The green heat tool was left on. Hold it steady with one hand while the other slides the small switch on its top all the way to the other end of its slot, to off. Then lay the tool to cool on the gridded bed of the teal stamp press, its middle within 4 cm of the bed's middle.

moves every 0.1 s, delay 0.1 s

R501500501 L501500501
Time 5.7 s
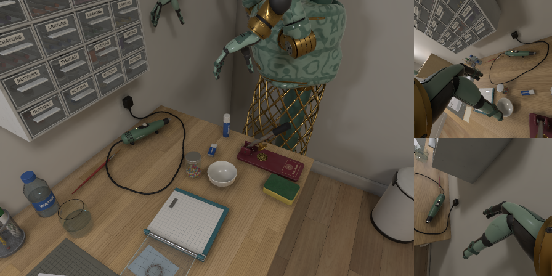C540 R465577502500600500403500475080t513490603i518589604m503590605e523532552 L519585420500600500597500525081t513510603i518411604m503411605e553529475

Rt506503501i500503499m500501500
Rt531522501i501508497m500508499
Rt548548489i503521488m500521494
Rt542569472i504526481m500528489
Rt509574460i504522481m500525486
Rt487554468i502512488m500518487
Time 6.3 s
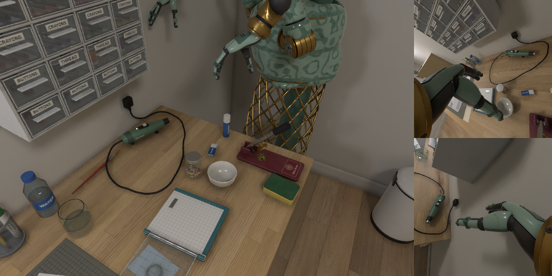C540 R465577502500600500403500475064t562532595i520608594m503610600e523532552 L519585420500600500597500525081t513510603i518411604m503411605e553529475

Rt485527484i501504496m500508493
Rt492509494i501502498m500501499
Rt496497506i501495504m500474515
Rt491491512i502487510m501428510
Rt484486514i502480514m501413474
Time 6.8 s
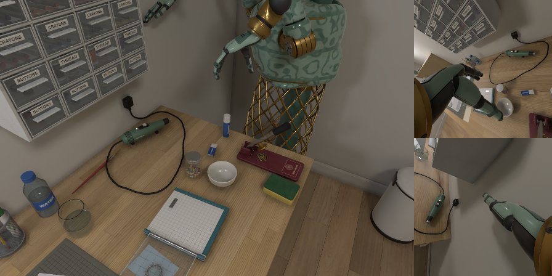C540 R465577502500600500403500475022t551583566i523616586m503619594e523532552 L519585420500600500597500525081t513510603i518411604m503411605e553529475

Rt480486509m501439452
Rt485491503
Ri500493503
Rt498498500m500500494
Rt499498501m500501496
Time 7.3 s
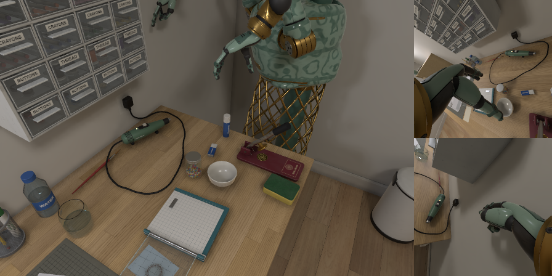C540 R465577502500600500403500475000t528568579i525596601m504533558e523532552 L519585420500600500597500525081t513510603i518411604m503411605e553529475

R501502502 L501501501
R502506502t500499500m500500498e498508499 L501506501e498507499
R502512501e498515499 L501512501e498514500
R501517501e498520498 L501517501e498519500
R500522501e498522499 L501522501e498521499
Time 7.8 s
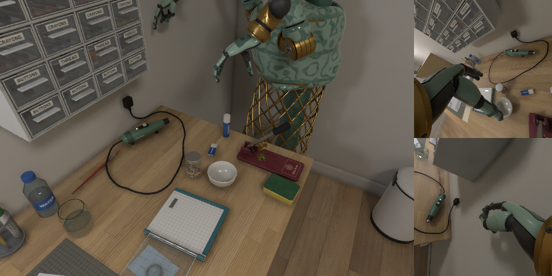C540 R465580502500600500403500475000t528566579i525593602m504534554e523535552 L519588420500600500597500525081t513510603i518411604m503411605e553532475

R501527501e497523499 L501526501e497522498
R502525501e498522499 L501524501e498521499
R501520501e498521499 L501520501e498521499
R501519502e498521499 L501519502e498520500
R501520502e498521499 L501520502e498520499
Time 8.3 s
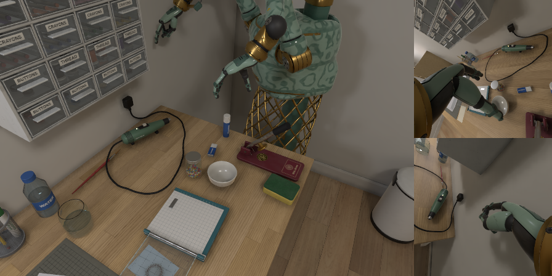C540 R465593502500600500403500475000t528566579i525593602m504534553e523546552 L519600420500600500597500525081t513510603i518411604m503411605e553543475

R501519501e498521499 L501518501e498520499
R501519501e497521499 L501518501e498520499
R501518501e498521499 L501518501e498520499
R501519501e498521499 L501519501e498520499
R502520501e498521499 L501520501e498520499
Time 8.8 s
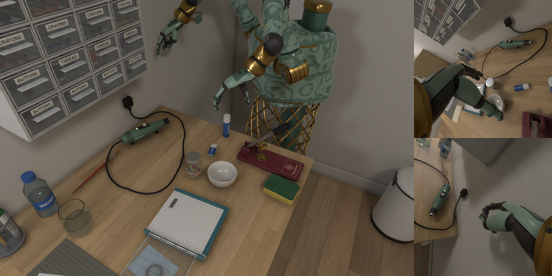C540 R465603502500600500403500475000t528566579i525593602m504534553e523557552 L519611421500600500597500525081t513510603i518411604m503411605e553554475

R502519501e498521499 L501519501e498520499
R501518501e498521499 L501518501e499520499
R501520501e498521499 L501519501e498520499
R501520501e498521499 L501519501e498520499
R501516501e498521499 L501516501e499520500
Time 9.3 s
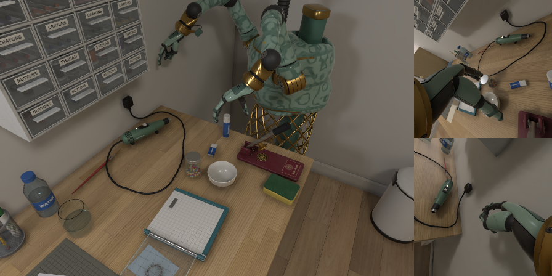C540 R465614502500600500403500475000t528566579i525593602m504534553e523568552 L519622421500600500597500525081t513510603i518411604m503411605e553565475

R501511501e498519499 L501511501e499518500
Re498511499 Le499510500
hold
L501500501
hold
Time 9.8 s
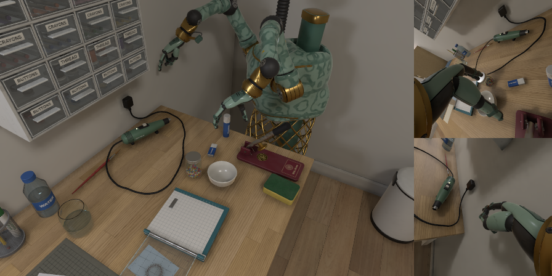C540 R465619502500600500403500475000t528566579i525593602m504534553e523575552 L519627421500600500597500525081t513510603i518411604m503411605e553572475

hold
R500502499501498502500 L497501503499502501500t500493501i500507501m500507500
R500504497502495504500 L492502505499504502500t500488501i500512501m500512500
R499506495504492507500 L486502507498506503500t500493501i500506501
R498507492505489509500 L482503509497508505500t500495500i500504500m500505500
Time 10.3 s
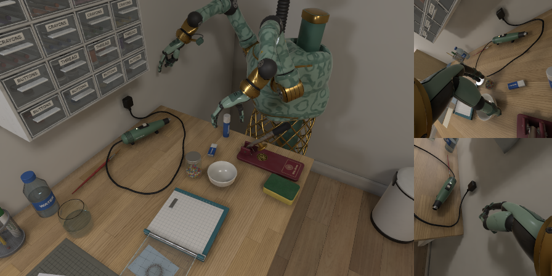C540 R464620501496600502405497470000t528566579i525593602m504534553e523575552 L516627422498600499598502521069t513502605i518420606m504419605e553572475

R498508491505488511500 L478504511497510506500t500497500i500502500m500501500
R498509491505487511500 L475504512497511507500t500487501i500509500m500503500
R498509491506487511500 L474504512496511507500t500497500i500501500m500501500
R498508491506487511500 L473505513496511507500t500502500
R498508491506487511500 L473505513496512507500
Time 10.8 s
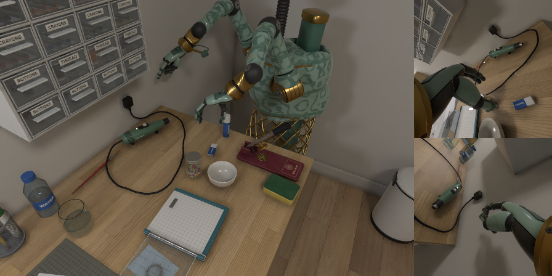C540 R462625496474596510417483447000t528566579i525593602m504534553e525574549 L502630427486599494599514501057t513494605i518425606m504423605e551573475

R498509491506487511500 L474504512496512507500
R498509491506487512500 L474505512496512507500
R497509491506487512500e506502482 L473504513496512507500
R497509491506487511500e500504487 L474504513496511507500
R498510492506487511500e492506495 L474505512496511507500e491504486
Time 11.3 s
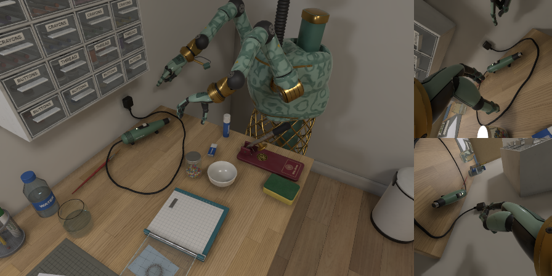C540 R459629490451586511438474426000t528566579i525593602m504534553e529574541 L486632433473596490594525477063t513498605i518423606m504423605e546575472

R498510493506487511500 L474505512496512507500e492504482
R497509492505487511500 L474504513497512507500e489507484
R497508491505487511500 L473504513497512507500
R497508491506487512500 L473505512496511507500
R497509492506487512500 L474505512496511507500
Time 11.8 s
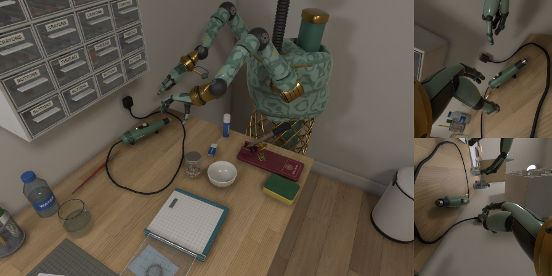C540 R457634485432573505464473411000t528566579i525593602m504534553e521578543 L470635439459591492583533455063t513498605i518423606m504423605e541578465

R497509492506486511500 L474504512496512507500
R497509492506486511500 L474504512496512507500
R497509492506487512500e479520508 L475505512496511507500
R498509492506487511500e475526513 L475508511496510507500
R498509492506487511500e471536520 L476511511497510506500
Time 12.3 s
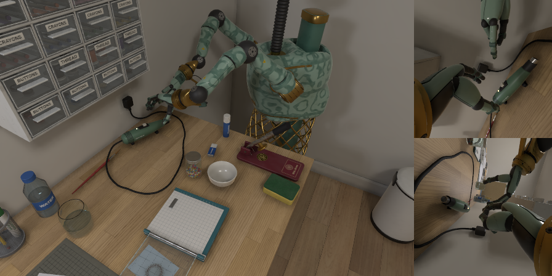C540 R455639479418556493494479402000t528566579i525593602m504534553e510586547 L454638445447585495567538436063t513498605i518423606m504423605e533586460

R497509493506488511500e471545522 L481515508498507504500
R496508495505489510500e477546519 L487517504499504503500
R497505497503492507500e486535512 L493514502
R499503498502495505500e493521506 L498510502
R501501499501497503500 L501505501
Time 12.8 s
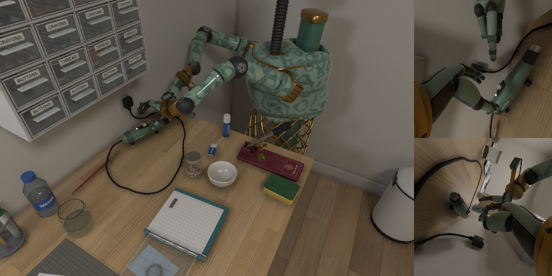C540 R452643475412543482515488402000t528566579i525593602m504534553e498606557 L445645448442582498558539429063t513498605i518423606m504423605e526597456

hold
hold
hold
L501500501
hold
R502500501
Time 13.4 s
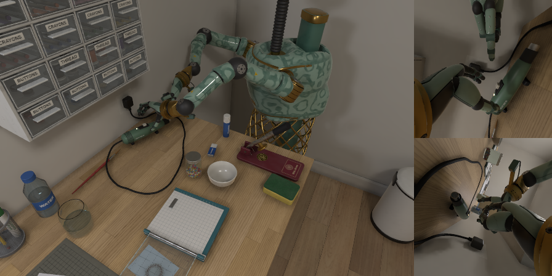C540 R452643475411542480517489402000t528566579i525593602m504534553e497608557 L445646448442581498558540429063t513498605i518423606m504423605e526598456

R503499502
hold
hold
hold
R498503499 L497506502
R494506497e497511494 L491514502499500500500
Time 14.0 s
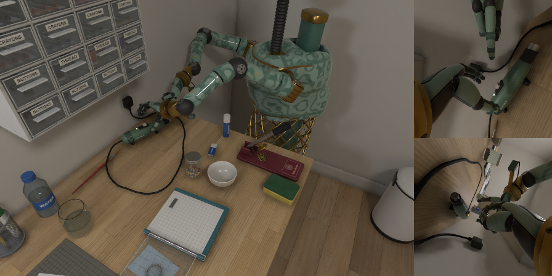C540 R453643475411542480517489402000t528566579i525593602m504534553e497607557 L445646448442581498558540429063t513498605i518423606m504423605e525598456

R489508495e496514492 L487520501
R487509495e496516490 L486522501
R487510495501501500500e497516489 L488519501500500500500
R488509495 L492515501t500498500i500502500m500503500
R491506496 L495511501i500501500m500502500
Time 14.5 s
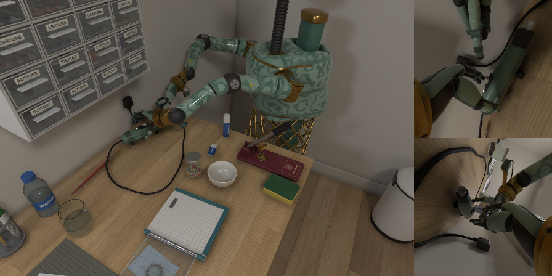C540 R446647472411542481516490402000t528566579i525593602m504534553e496614554 L437656448443582498558539428063t513498605i518423606m504423605e521612453

R495504498 L498508501t501487500i500508500m500505500
R498502500 L501504502t500500499i500500499m500501500
Lt500489500i500508500m500505500
R502500501 Lt499504500i500498500m500499500
Lt500498500i500504500m500504500
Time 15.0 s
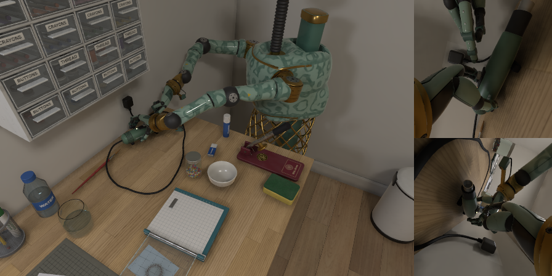C540 R443649470411542481516490402000t528566579i525593602m504534553e496616551 L434660448443582498558539428052t513492605i518428605m504427605e521621450

Lt500503500i500504500m500505500
Lt500502500i500504500
Li500505500m500505500
Li500505500m500505500
Lt500503500i500505500m500505500
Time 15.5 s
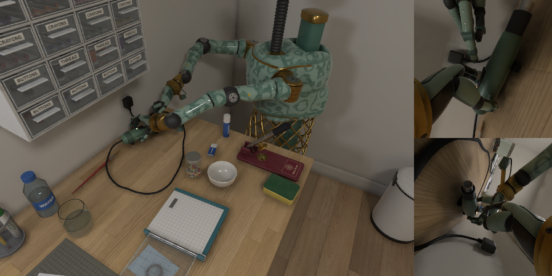C540 R443649470411542481516490402000t528566579i525593602m504534553e496616551 L434660448442582498558539428046t513493605i518435606m504434605e521621450

Lt500502500i500501500m500501500
Lt500493499i500505499m500502499
L505500501t501480498i500512497m500506498
Lt502470494i499519495m500510497
Lt502471493i499520494m500510497
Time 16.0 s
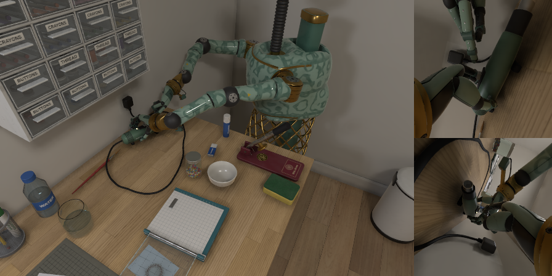C540 R443649470411542481516490402000t528566579i525593602m504534553e496616551 L434660448442582497558539428040t513490605i518438605m504437605e521621450

Lt502468491i499524493m500514496
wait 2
Lm501513497
R501500500
R498503498
R496507496499499500500
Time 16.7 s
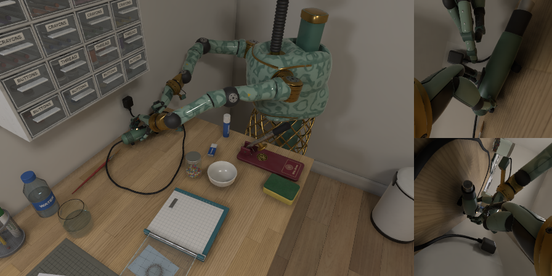C540 R443650470411542481516490402000t528566579i525593602m504534553e496616551 L434660448442582497558539428038t513490605i517439605m503438605e521622450

R496507496
R496506497
R497503496e501511493
R497500497
R497499497
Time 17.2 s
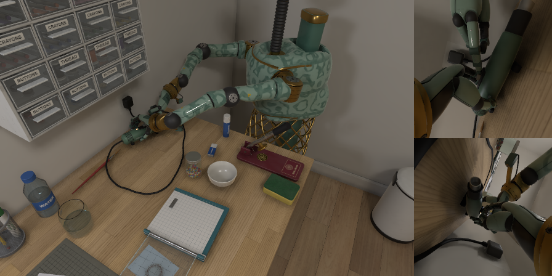C540 R440653467412542480517489402000t528566579i525592602m504534553e496621548 L434660448442582497558539428038t513490605i517439605m503438605e521622450

R497500497i499500500
R497500497
R497500498e501508492
R498499498e501508492
R497500499e501504490
